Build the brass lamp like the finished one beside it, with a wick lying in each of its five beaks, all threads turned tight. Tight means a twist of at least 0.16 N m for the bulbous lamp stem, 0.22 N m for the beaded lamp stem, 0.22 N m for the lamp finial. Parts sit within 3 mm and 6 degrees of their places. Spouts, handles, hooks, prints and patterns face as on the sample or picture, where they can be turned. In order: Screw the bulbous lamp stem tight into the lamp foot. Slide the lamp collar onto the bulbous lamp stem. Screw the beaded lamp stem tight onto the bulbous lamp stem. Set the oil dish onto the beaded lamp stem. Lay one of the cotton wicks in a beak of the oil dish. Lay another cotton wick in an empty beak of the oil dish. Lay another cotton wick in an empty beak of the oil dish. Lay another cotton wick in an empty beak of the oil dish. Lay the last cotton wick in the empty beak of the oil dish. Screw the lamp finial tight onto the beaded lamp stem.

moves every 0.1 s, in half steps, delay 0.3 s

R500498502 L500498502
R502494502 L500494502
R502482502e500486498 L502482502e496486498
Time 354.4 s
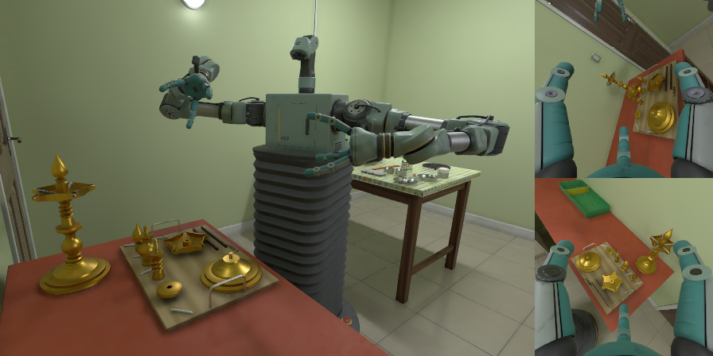C514 R438504495489551415409530530142t500418647i571541647m429541647e399508587 L530530441406510533534543584142t500582647i571459647m429459647e647523457

R502466502e500470498 L502466502e498470498
R500448504e500456496 L502448504e498460498
R500446504e500454496 L500446504e498460498
R500448504e500456496 L500448504e496460498
R500454502e500456498 L500452502e496458498
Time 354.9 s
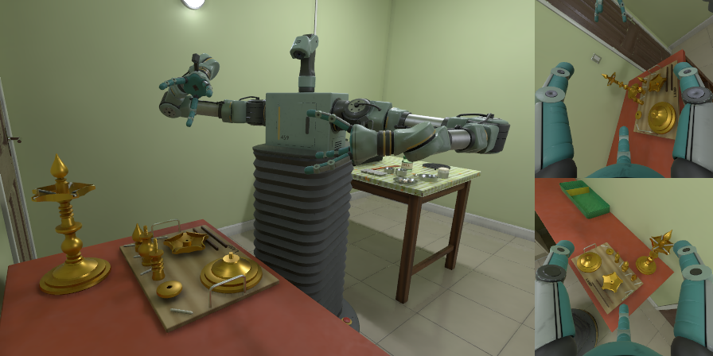C514 R438500495489551415409530530142t500418647i571541647m429541647e399504586 L530526441406510533534543584142t500582647i571459647m429459647e647518457

R500450502e500454498 L502450502e498454500
R500450502e500452500 L502450502e498452498
R502450504e500454500 L502452502e498456498
R502458504e500460500 L500458502e496462498
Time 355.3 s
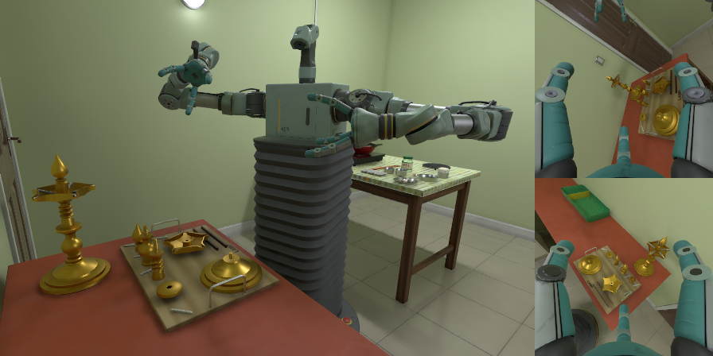C514 R438491495489551415409530530142t500418647i571541647m429541647e399495586 L530517441406510533534543584142t500582647i571459647m429459647e647510457

R502452504e500456498 L500452502e496458498
R500450502e500452498 L500448504e496452498
R500452502e500454502 L502452504e498450500
R500468502e500466504 L502468504e498460498
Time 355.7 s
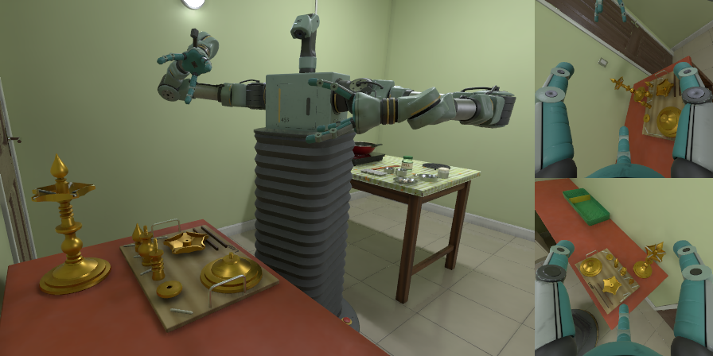C514 R438483495489551415409530530142t500418647i571541647m429541647e399486586 L530508441406510533534543584142t500582647i571459647m429459647e647502457

Re500484502 Le496480498
hold
hold
hold
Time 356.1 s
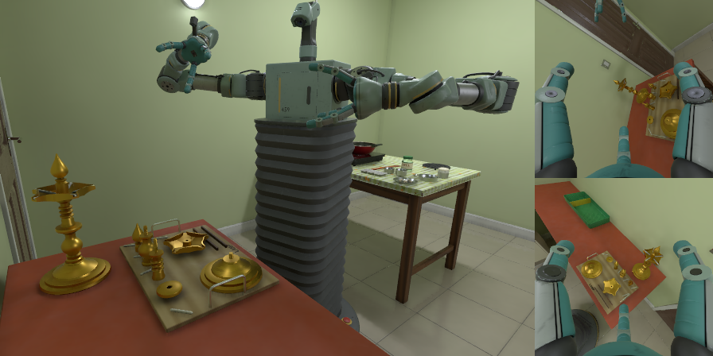C514 R438475495489551415409530530142t500418647i571541647m429541647e399479587 L530501441406510533534543584142t500582647i571459647m429459647e647493457

hold
hold
B501501500
B506506503
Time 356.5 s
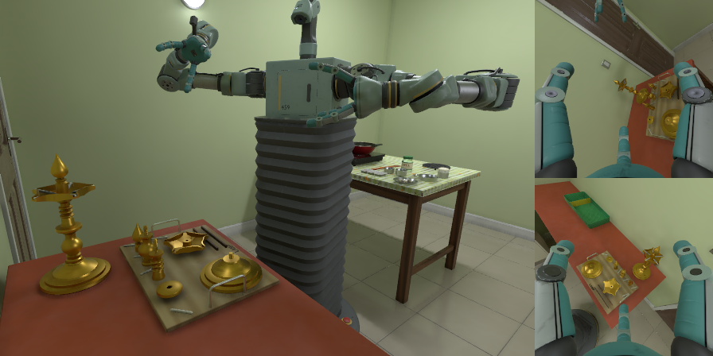C514 R438475495489551415409530530142t500418647i571541647m429541647e399479587 L530501441406510533534543584142t500582647i571459647m429459647e647494457

B514514507
B524523512
L505502486 B532532515
R507498485 B539539519
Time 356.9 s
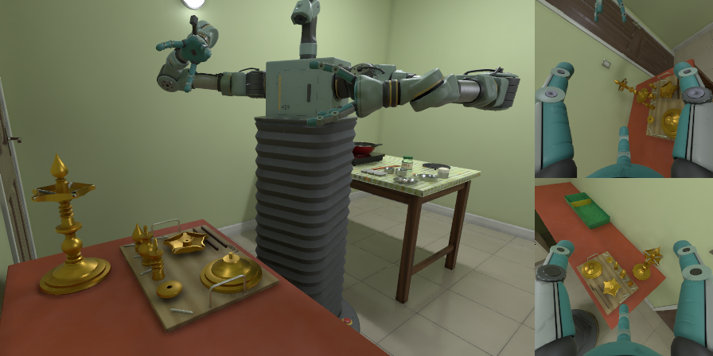C514 R438475493490550414409530529142t500418647i571541647m429541647e399479582 L531500439406511532533544584142t500582647i571459647m429459647e648494454

B543544521
B546547523
B547548523
B546547523
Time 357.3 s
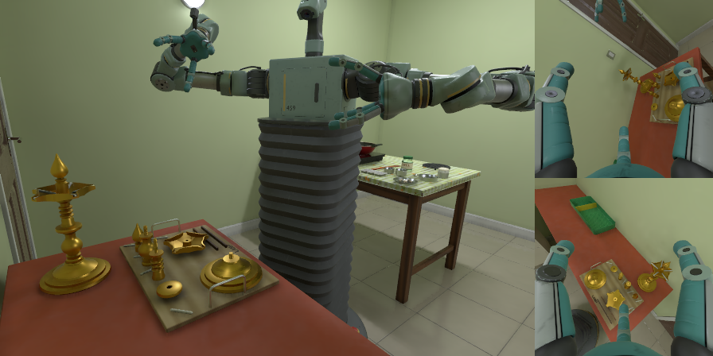C514 R448475460495551414407530523142t500418647i571541647m429541647e402479553 L544501412404510526528543586142t500582647i571459647m429459647e658494439

B544544522
B539539520
B533533516
B525525512
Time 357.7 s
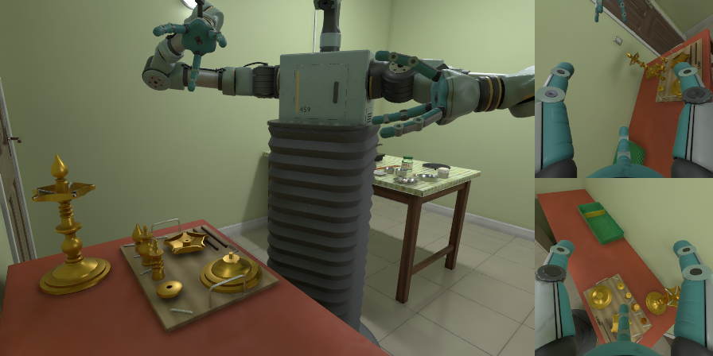C514 R459475432500551414406530518142t500418647i571541647m429541647e409479518 L558501390403510521523543587142t500582647i571459647m429459647e671494421

B517517508
B508508504
hold
hold
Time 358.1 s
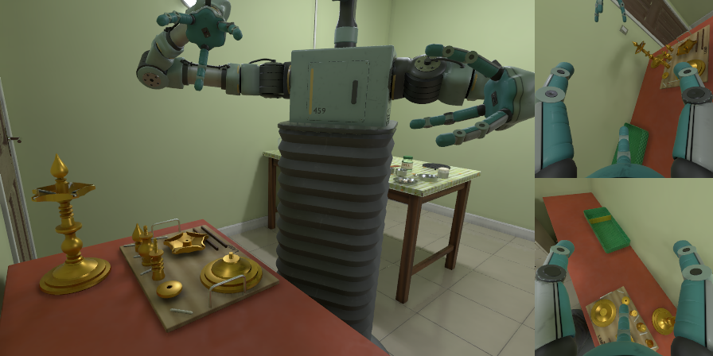C514 R468475413503551414406530515142t500418647i571541647m429541647e414479499 L568501374402510517520543588142t500582647i571459647m429459647e680493411

hold
hold
hold
hold
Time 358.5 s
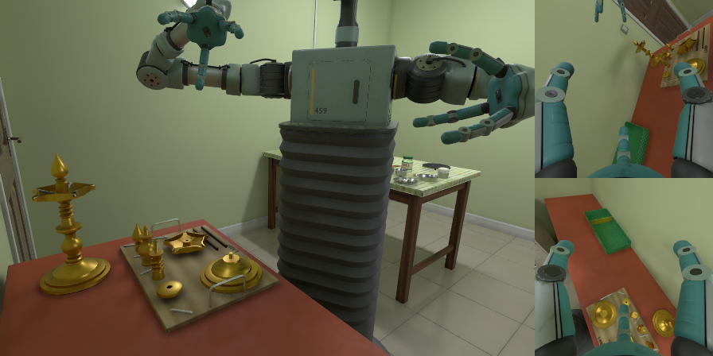C514 R467475415503550414406530514142t500418647i571541647m429541647e414479498 L567500376402511517520544588142t500582647i571459647m429459647e680494410

hold
hold
hold
hold
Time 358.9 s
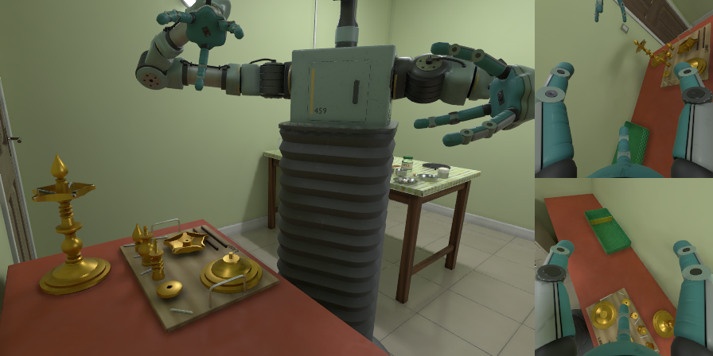C514 R468475413503551414406530514142t500418647i571541647m429541647e414479497 L568501374402510517520543588142t500582647i571459647m429459647e680494410

hold
R500500500
R496506498504500500500
R489520493510500501500
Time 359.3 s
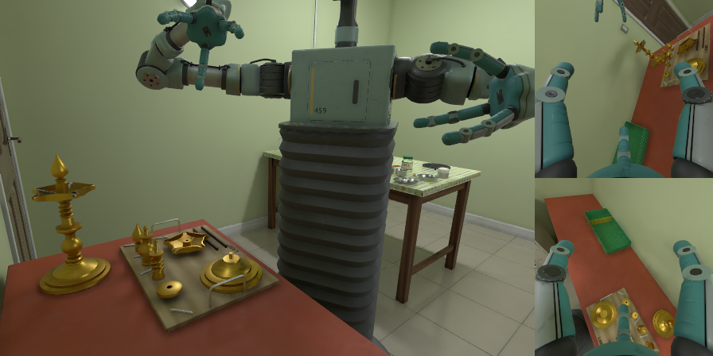C514 R467475414503551414406530514142t500418647i571541647m429541647e414479497 L568501375402510517520543588142t500582647i571459647m429459647e680494410

R477540486516500504500
R464562480524500504500e500510504
R452584477532500505500e497510510
R440606478538500506500e499514508
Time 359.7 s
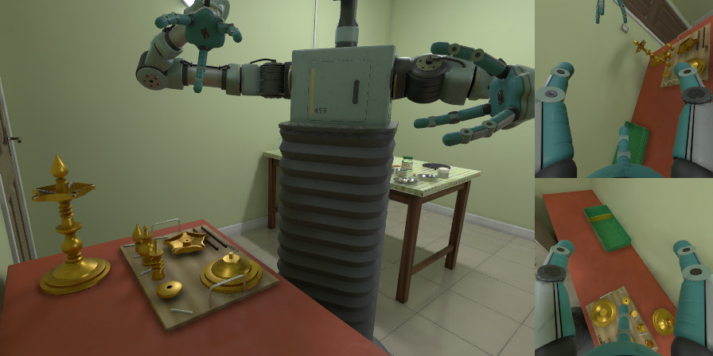C514 R465480411503557418405528516142t500418647i571541647m429541647e414480497 L568501375402510517520543588142t500582647i571459647m429459647e680494410

R431626483542498506500e499518510
R422648495548498507500e499522510
R417662508550498507500e499520512 Le498504498
R411672526552496507500e499520510
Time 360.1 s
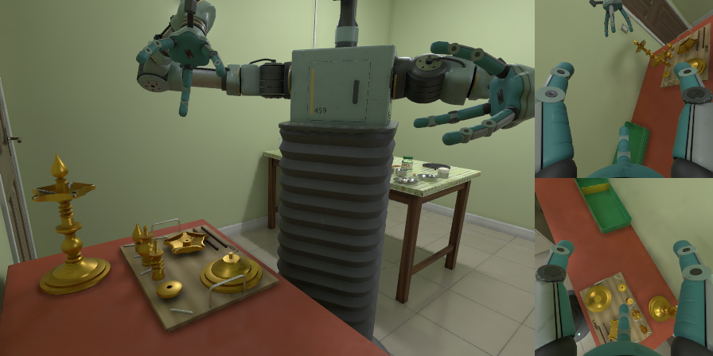C514 R455498408501572431405521521142t500418647i571541647m429541647e414483499 L568501375402510517520543588142t500582647i571459647m429459647e680494410

R411678546552496505500e499522514
R414674564550496503500e498518516
R418666579548496503500e501522512
R423648587544496502500e501520512
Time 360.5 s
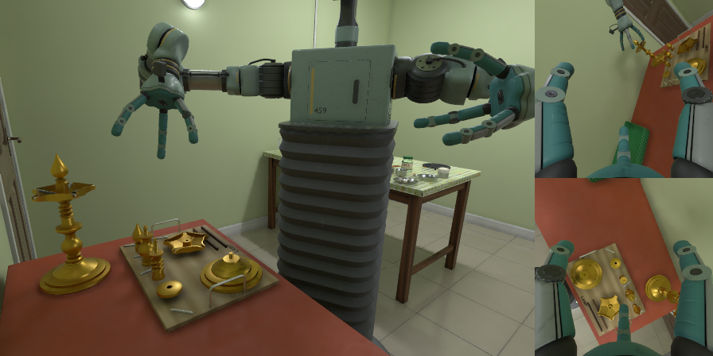C514 R439530412500591458403511524142t500418647i571541647m429541647e413486502 L568501375402510517520543588142t500582647i571459647m429459647e680494410

R435628590540494502500e499512510
R446608587534496501500e501510510 Le498502496
R459584574526496502500e499510508
R470552557518498502500
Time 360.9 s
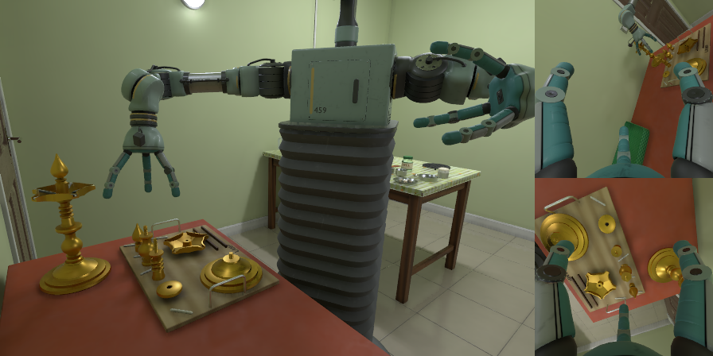C514 R425559427500599486403504523142t500418647i571541647m429541647e414489505 L568501375402510517520543588142t500582647i571459647m429459647e680493410

R483530535510498501500
R492512517506500501500
hold
hold
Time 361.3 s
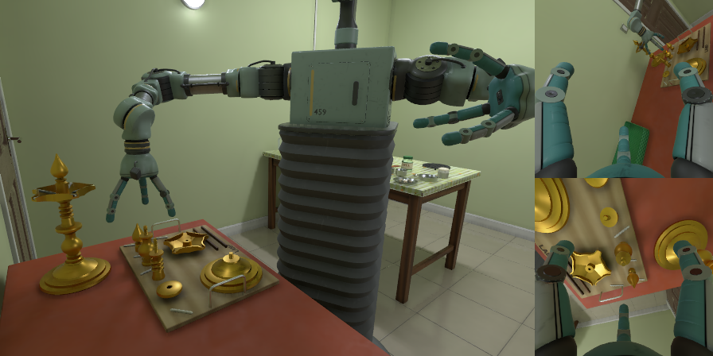C514 R419572439500600499402500521142t500418647i571541647m429541647e414491507 L568501375402511517520543588142t500582647i571459647m429459647e680494410

hold
hold
R502496502
R502494502
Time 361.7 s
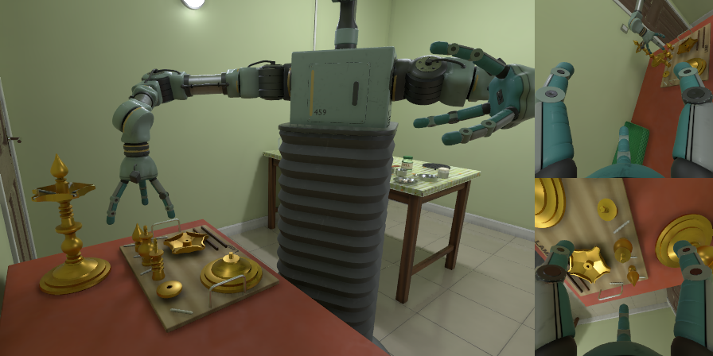C514 R419572440500600500402500521142t500418647i571541647m429541647e414491507 L568501375402510517520543588142t500582647i571459647m429459647e680494410

R504494502
hold
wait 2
R500504502t500505500i496498500m504498500
R500512502t500512500i490494500m510494500
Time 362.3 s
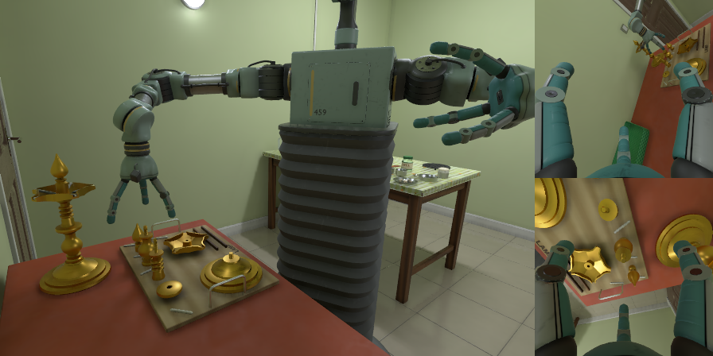C514 R419572440500600500402500521142t500418647i571541647m429541647e414491507 L568501375402510517520543588142t500582647i571459647m429459647e680494410

R500518502i490494500m510494500
R502518502t500509499i491495499m509495499
R502516502t500506500i491495500m509495500
R502516502t500505500i490494500m510494500
R500516502t500506500i490494500m510494500
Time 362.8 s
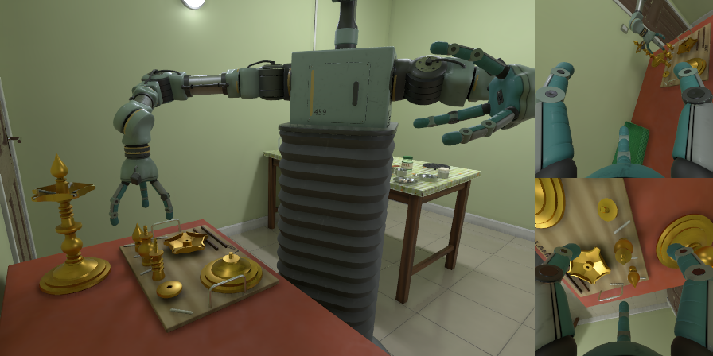C514 R419574440500600500402500521124t500430647i561535647m439535647e414492506 L568501375402510517520543588142t500582647i571459647m429459647e680494410

R500518502t500507500i490494500m510494500
R502520502t500508500i490494500m510494500
R502524502t500508500i490494500m510494500
R502538502t500508500i490494500m510494500
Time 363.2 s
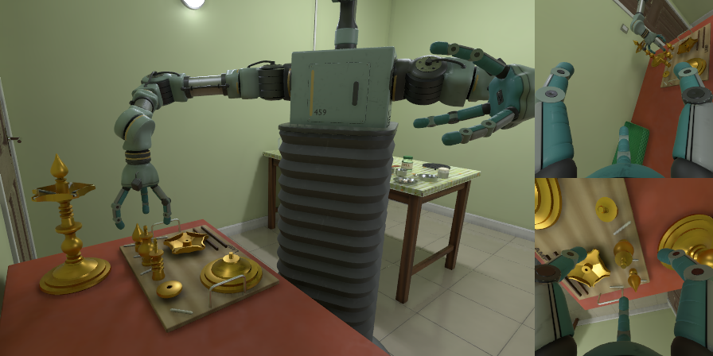C514 R419578440500600500402500521102t500437647i549528647m451528647e414494505 L568501375402510517520543588142t500582647i571459647m429459647e680494410

R502554502t500508500i496498500m504498500
R502572502t500509500i495498500m505498500
R502576502498500498500t500511500i496498500m504498500
R502566502t500502500i495497499m505497499
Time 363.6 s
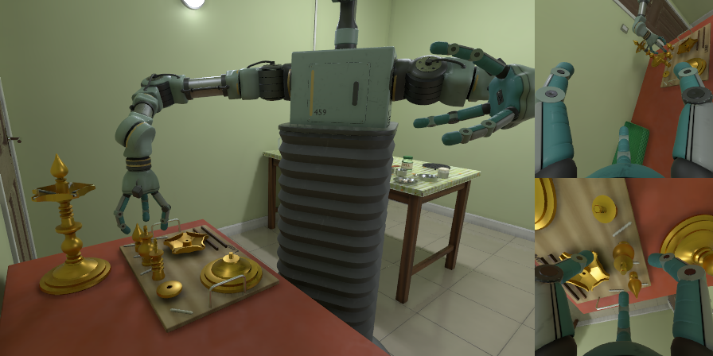C514 R419584440500600500402500521078t500447647i538522647m462522647e414496504 L568501375402510517520543588142t500582647i571459647m429459647e680494410

R502546502t500513498i482489495m518489495
R500522502t500502500i499499500m501499500
Rt500513498i489494497m511494497
Rt500499501i509505502m492505502
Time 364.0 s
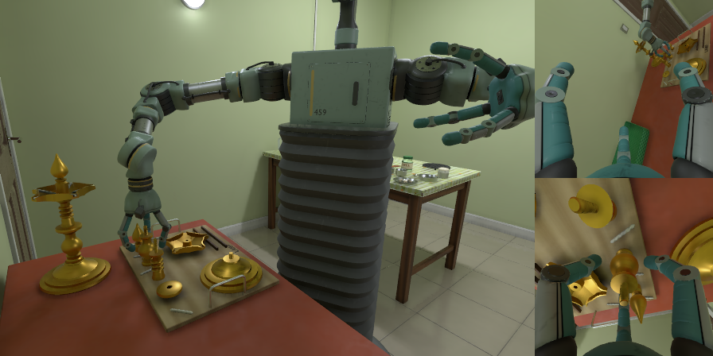C514 R419598440501600500402501521059t500457646i530518646m470518646e415502501 L568501375402511517520543588142t500582647i571459647m429459647e680494410

Ri507504501
Ri509505502
Ri503502501
Rt500507500i494496500m506496500
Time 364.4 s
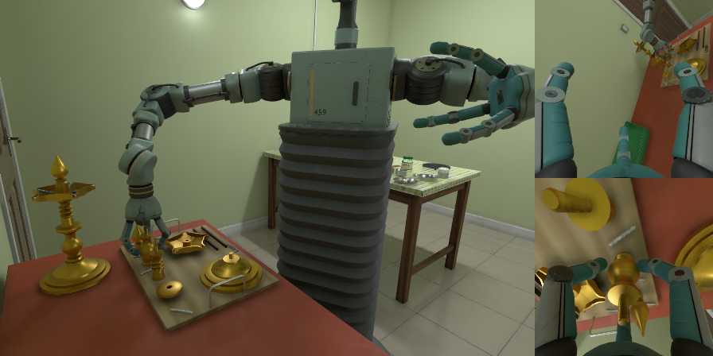C514 R419599440501600500402501521051t500464646i529516646m473516645e415503500 L568501375402510517520543588142t500582647i571459647m429459647e680494410

Rt500512500i489494500m510494500
Rt500513500i489494500m510494500
Rt500503499i496498499m503498499
Rt500511495i486492494m513493494
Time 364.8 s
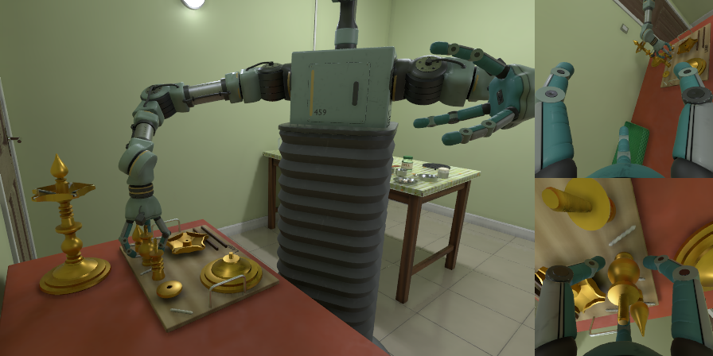C514 R419599440501600500402501521055t500465647i531518647m470517647e415503500 L568501375402510517520543588142t500582647i571459647m429459647e680494410

Rt500522489i473484484m526485485
Rt500530484i464479475m534480476
Rt500530485
Rt500529485
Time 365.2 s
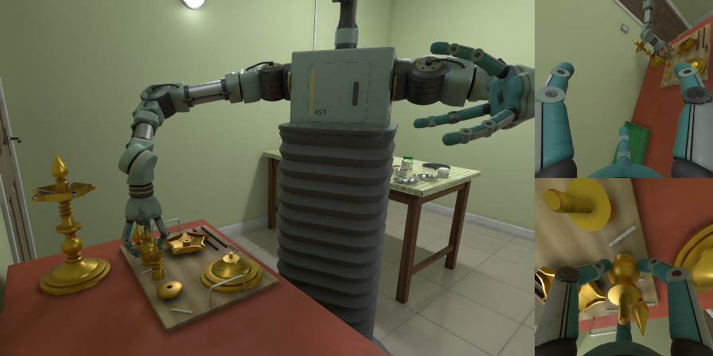C514 R419599440501600500402501521040t500472646i525515646m477513645e415503500 L568501375402510517520543588142t500582647i571459647m429459647e680494410

Ri466479476
hold
R502496500
hold
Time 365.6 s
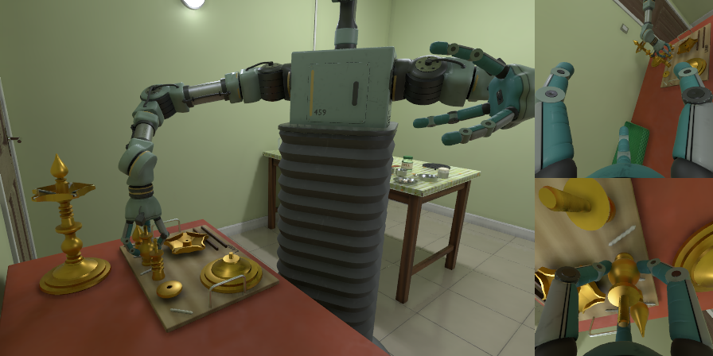C514 R419599440501600500402501521038t500473645i523514645m477513645e415503500 L567501375402511517520543588142t500582647i571459647m429459647e680494410

hold
R502478502
R504460502500498502500
R522444506500492502500
R545436508500482500500
R569438511500470500500
R585444510500462500500
R590456506500458500500
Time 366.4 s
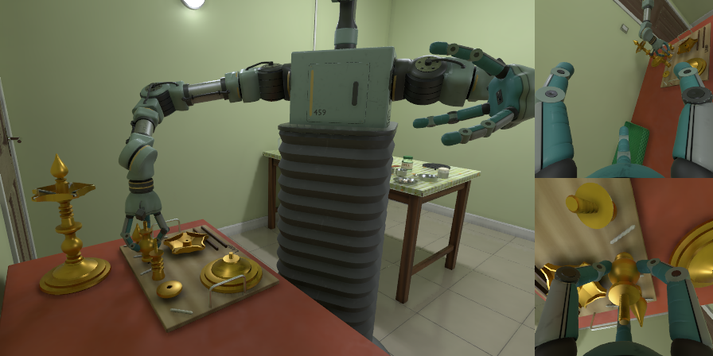C514 R421593440500600500402500518038t500473645i524513645m478513645e414499503 L567501375402511517520543588142t500582647i571459647m429459647e680494410

R586464500500456500500
R583468494500456498500
R581470492500456498500e502490454
R577472489500456500500e505490444
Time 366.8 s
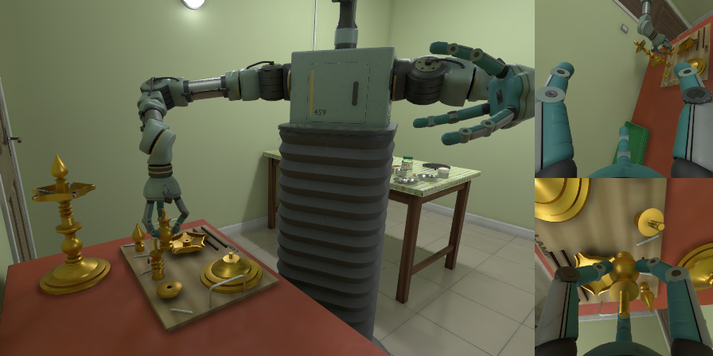C514 R436584441500600500400500495038t500473645i524513645m478513645e414497502 L568501375402510517520543588142t500582647i571459647m429459647e680494410

R578474487500456500500e508490436
R578474483500456500500
R578476477500456498500
R581478472500456498500
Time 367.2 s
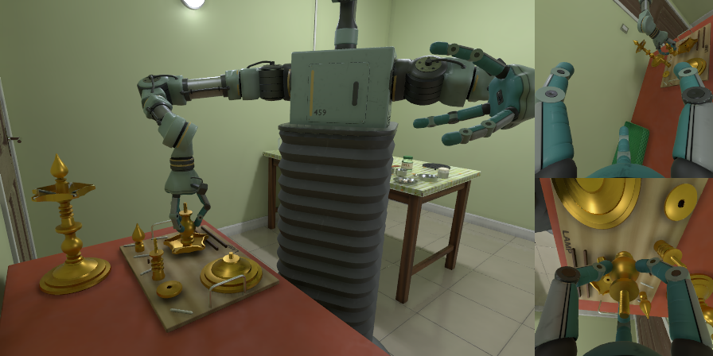C514 R452579439500600500407500464038t500473645i524513645m478513645e414495493 L567501375402510517520543588142t500582647i571459647m429459647e680494410

R584482466500458498500
R586488460500460500500
R581498455500466500500
R558514465500476500500
